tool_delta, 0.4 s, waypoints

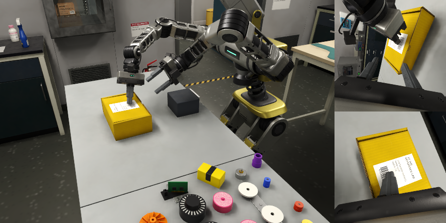R -175 529 988, -7 85 -53, -93 -25 -27, 0. L -68 455 986, -79 49 -35, 45 87 20, 60. Base. Camera 623, -1 51 86, 100 2 0

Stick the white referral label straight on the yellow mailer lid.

R506509461500500500540 L487487493500500500534 B500500500
